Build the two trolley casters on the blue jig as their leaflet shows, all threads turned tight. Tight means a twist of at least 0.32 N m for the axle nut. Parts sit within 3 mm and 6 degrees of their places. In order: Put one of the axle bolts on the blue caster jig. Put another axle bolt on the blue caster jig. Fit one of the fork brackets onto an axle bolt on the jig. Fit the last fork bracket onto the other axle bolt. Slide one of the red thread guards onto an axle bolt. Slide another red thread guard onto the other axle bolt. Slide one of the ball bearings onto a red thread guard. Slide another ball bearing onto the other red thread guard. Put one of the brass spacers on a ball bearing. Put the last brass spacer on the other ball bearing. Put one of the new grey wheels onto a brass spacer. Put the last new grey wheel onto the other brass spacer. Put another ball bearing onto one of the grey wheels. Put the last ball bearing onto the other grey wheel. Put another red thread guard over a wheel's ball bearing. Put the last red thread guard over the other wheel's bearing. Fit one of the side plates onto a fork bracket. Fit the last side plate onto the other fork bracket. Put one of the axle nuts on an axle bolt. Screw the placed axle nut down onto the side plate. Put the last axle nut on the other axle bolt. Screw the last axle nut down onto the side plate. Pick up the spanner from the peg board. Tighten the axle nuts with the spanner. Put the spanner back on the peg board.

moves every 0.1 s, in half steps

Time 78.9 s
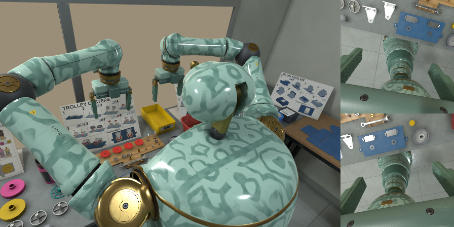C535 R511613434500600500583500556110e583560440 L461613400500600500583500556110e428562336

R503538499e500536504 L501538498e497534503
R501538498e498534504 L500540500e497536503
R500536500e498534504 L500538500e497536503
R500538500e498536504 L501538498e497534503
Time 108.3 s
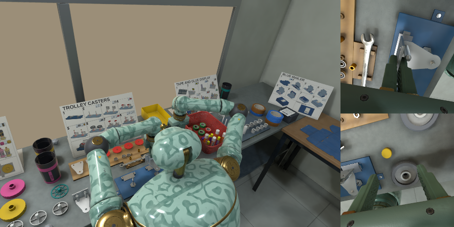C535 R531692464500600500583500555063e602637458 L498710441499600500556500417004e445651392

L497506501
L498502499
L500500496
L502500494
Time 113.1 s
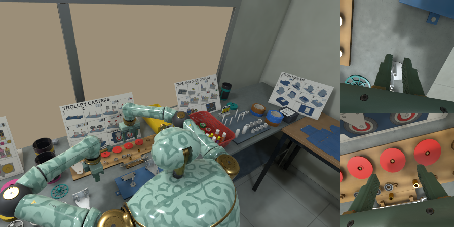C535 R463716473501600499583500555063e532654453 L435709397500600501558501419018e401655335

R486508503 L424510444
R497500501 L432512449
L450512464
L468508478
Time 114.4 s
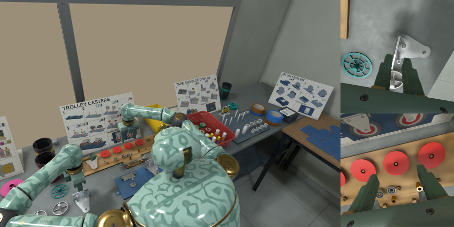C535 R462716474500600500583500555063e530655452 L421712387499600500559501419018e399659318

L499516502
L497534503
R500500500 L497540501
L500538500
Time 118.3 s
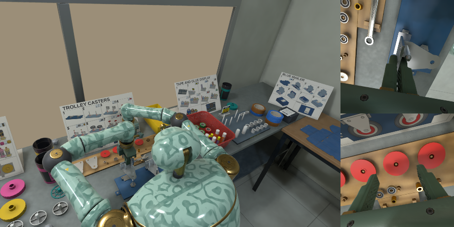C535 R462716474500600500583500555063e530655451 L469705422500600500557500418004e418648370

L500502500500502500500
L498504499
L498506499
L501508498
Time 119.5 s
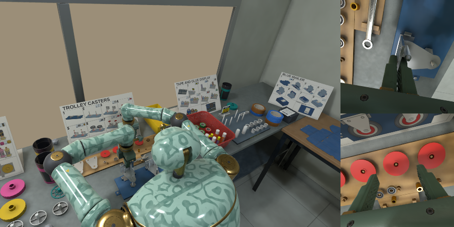C535 R462716474500600500583500555063e530655451 L468711422500600500556500417004e417652371

L500502496
L501500494
L504500495
L504502500499502502500
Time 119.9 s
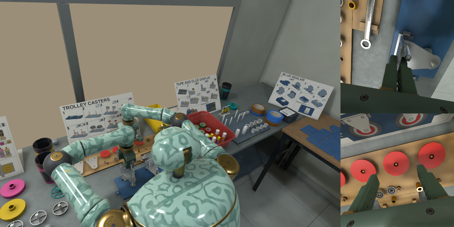C535 R462716474500600500583500555063e530655451 L469712422500600500556500417004e417653370

L503502503
L501500503500500500500
L498502499
L499504497
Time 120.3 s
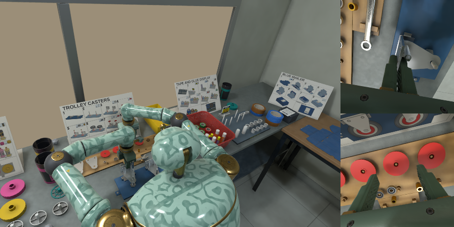C535 R462716474500600500583500555063e530655451 L468713422500600500555500417004e417653371

L501506498
L501508498
L501510498
L501508498
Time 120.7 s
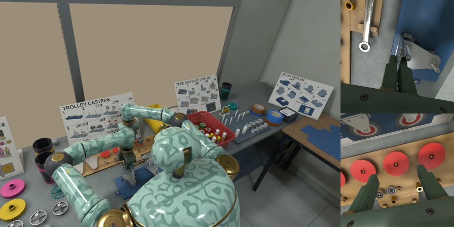C535 R462716474500600500583500555063e530655451 L468716422500600500555500417004e417655371

L501508498
L503508499
L503508499
L501508498
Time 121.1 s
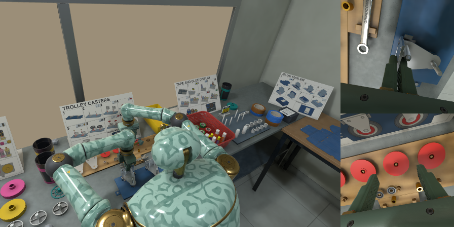C535 R462716474500600500583500555063e530655451 L469718422500600500555500417004e417657371

L501508498
L501508498
L501508498
L501510498
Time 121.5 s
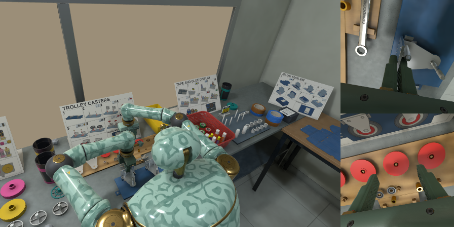C535 R462716474500600500583500555063e530655451 L469720422500600500555500417004e417658371

L501508498
hold
hold
L500498500
hold
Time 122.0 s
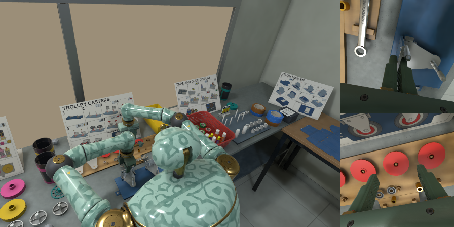C535 R462716474500600500583500555063e530655451 L469721422500600500555500417004e417659371

hold
hold
R499516497 L501498498500500500510
R499532497 L501496498
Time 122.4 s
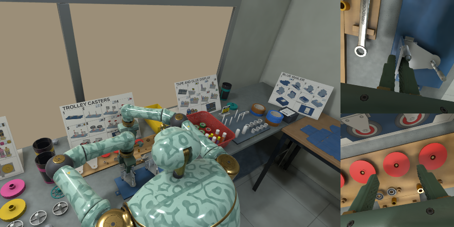C535 R461719474500600500583500555063e530656451 L468721422500600500555500417014e417659371

R499540497 L501480498
R500540500 L501458498
R500536500 L499430497
R501530498 L495412496500496500540
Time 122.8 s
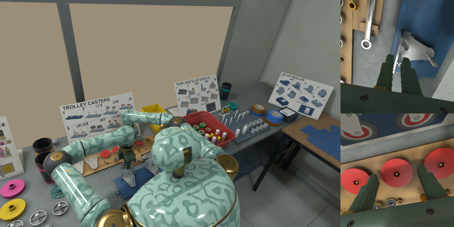C535 R461728474500600500583500555063e529661451 L468709422500600500556500417028e417653370

R501516498 L483426488500478500540
R501504498500500500460 L469452480499456502520
R499500497500500500460 L458470476497442501500
R500500500500500500460 L453478471498436499500
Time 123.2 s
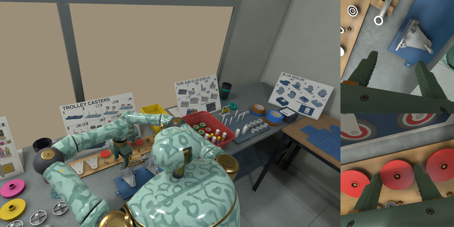C535 R461729473500600500583500555053e529663451 L461699418500600500581500441064e415642363

R500498500500500500490 L451484468500434500500
R501498498500500500490 L449484467500432500500
R501498498500500500490 L450484470499432502500
L452482471499432502500
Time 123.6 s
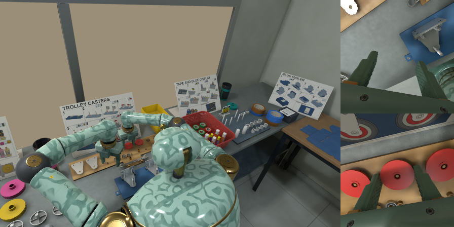C535 R461729474501600500583500555053e529663451 L450696411500600500599500489064e411636351

L451482468497434501500
L449482467498434499500
L452484471500436500500
L456484475499440502500
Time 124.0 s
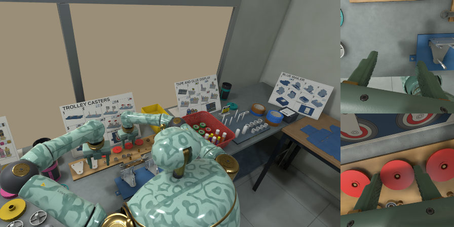C535 R461729473501600500583500555053e529663451 L439693404500600500593500537064e409632340

R502500501 L466488479499452502500
L477492483500468500500
L489494491500484500500
hold
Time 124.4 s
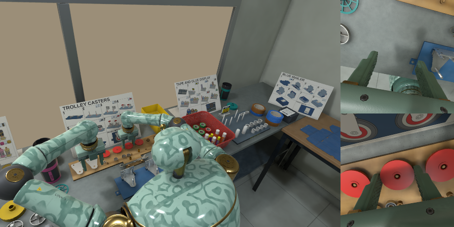C535 R461729474501600500583500555053e529663451 L434691402500600500583500556064e408630334

hold
L500500500
hold
hold
R501484498
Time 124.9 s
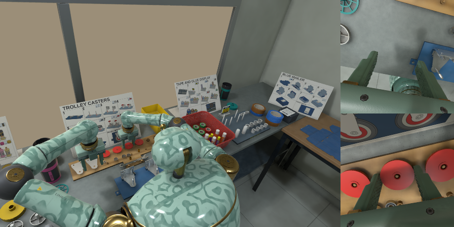C535 R461729474501600500583500555053e529663451 L434691402500600500583500556064e409630334

R501466498 L501500503
R501446498 L506506518
R503434497 L510512539
R514426488500500500500 L513522566
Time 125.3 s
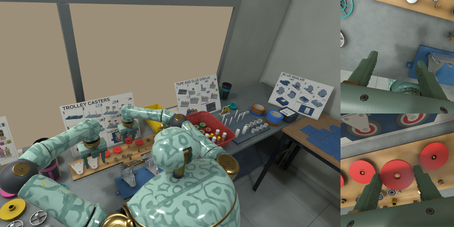C535 R462717473500600500583500555053e530657452 L435693408500600500583500556064e409630339

R527424472e539438515 L518528586
R548448453e561438524 L520532596500500500500
R563480438 L519534597
R569496429 L520534602
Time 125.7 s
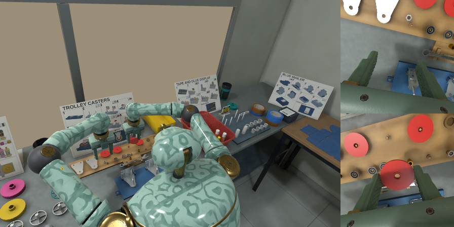C535 R472708462500600501583500555053e542645457 L439701429500600498583501556064e416634359

R572500428 L520534602
R573502427 L520534600
R573502427498500499500 L520536600
R573502427 L518540597
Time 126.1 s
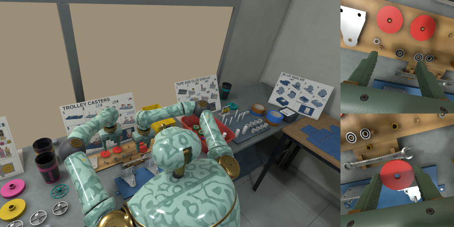C535 R488708447499600501583500555053e556639460 L443708451501600498583500556064e428644379

R572502428 L517540588
R571502426 L514534569
R570502428 L508524547e553548538
R562506437 L503512523e525530517
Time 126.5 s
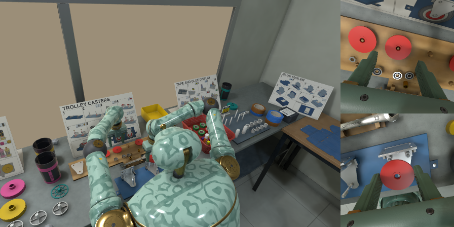C535 R503708432499600501583500555053e565634460 L446715464501600499583500556064e443656392

R547510451 L501504507
R531520468
R516526483
R505518493
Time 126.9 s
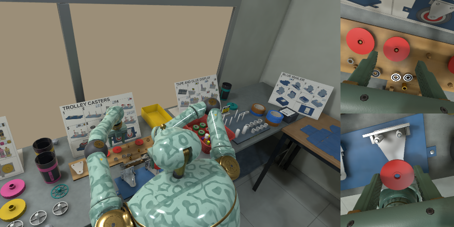C535 R508713426500600500583500555053e567634461 L446715464500600499583500556064e444657392

hold
R501500498
hold
L501500498
hold
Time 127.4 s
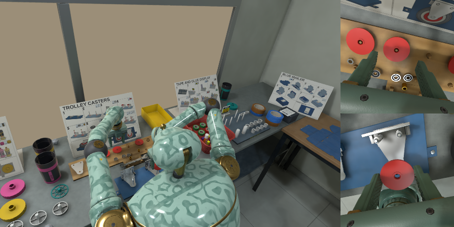C535 R508713426500600500583500555053e567635461 L446716464500600500583500556064e444657392

R501500498
R500504496
R500508496
R502510496
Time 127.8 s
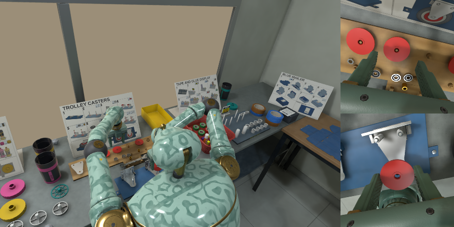C535 R508715426500600500583500555053e566635461 L446716464500600500583500556064e443657392

R501510498
R501510498
R500510500
R502510501
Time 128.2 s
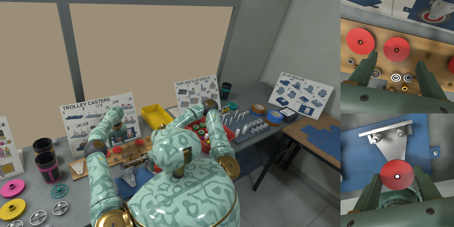C535 R508717425500600500583500555053e565637462 L446716464500600500583500556064e443657392

R501510498
R501510498
R500508500
R499508502
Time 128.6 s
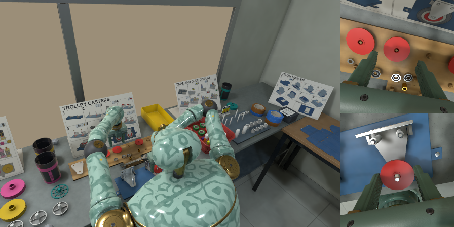C535 R508719426500600500583500555053e565638462 L446716464500600500583500556064e443657392

R498504499
R498502495
R502500494
R505502498
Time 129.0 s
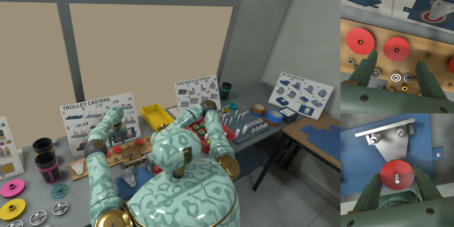C535 R508720425500600500583500555053e564639462 L446716464500600500583500556064e443657392

R506502502
R503502503
R500502500
R499506497
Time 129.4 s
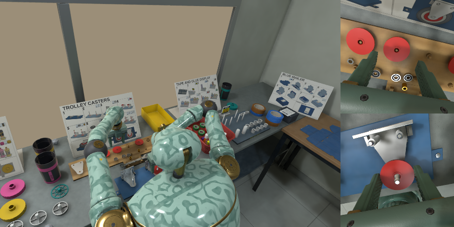C535 R508721426500600500583500555053e565639462 L446716464500600500583500556064e443657392

R499508497
R500510500
R500510500
R501510498
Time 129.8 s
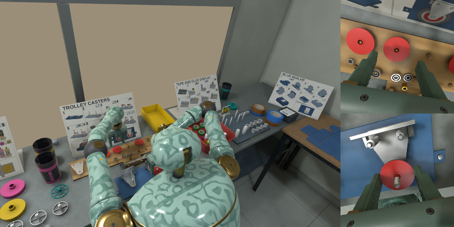C535 R508723426500600500583500555053e564641463 L446716464500600500583500556064e443657392

R501510498
R501510498
R501510498
R501510498
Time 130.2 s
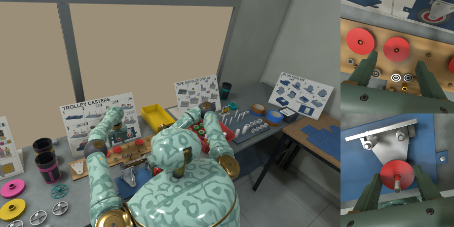C535 R508726425500600500583500555053e563642463 L446716464500600500583500556064e443657392

R501510498
R501510498
R501510498
R501510498
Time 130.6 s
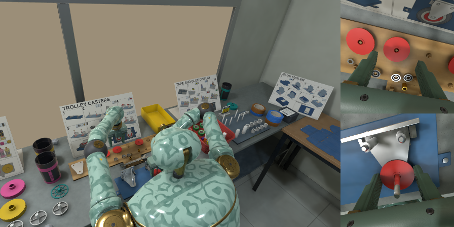C535 R508728425500600500583500555053e562644464 L446716464500600500583500556064e443657392

hold
hold
R500500500
hold
hold
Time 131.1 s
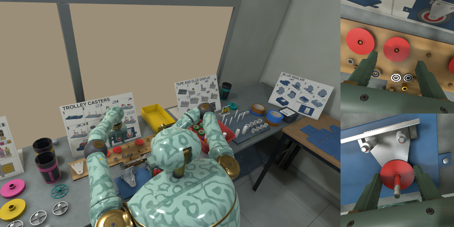C535 R508728426500600500583500555053e562644464 L446716464500600499583500556064e443657392

hold
hold
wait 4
R500500500500500500510 L498514499
R501496498500500500507 L497530501
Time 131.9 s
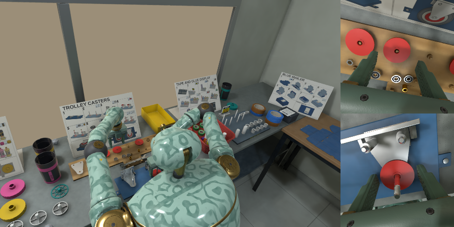C535 R508728426500600500583500555062e562644464 L446718464500600499583500556064e443658392

R501482498 L497540501
R501462498 L498538499
R501438498 L499534497
R501420503 L501528498
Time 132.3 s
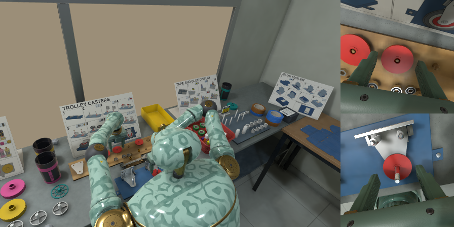C535 R508718426500600500583500555060e565639462 L445726464500600499583500556064e444663393

R500426530 L501516498
R496446559 L500504500500500500460
R494474585 L500500500500500500460
R492494596 L503500499500500500460
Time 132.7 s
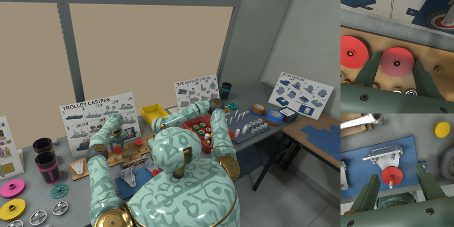C535 R507709440500600499583501555060e573635462 L445727464500600499583500556053e444664393

R493502599 L501500498500500500490
R494504602 L500500500500500500490
R494504602 L500500500500500500490
R494506602503500499471
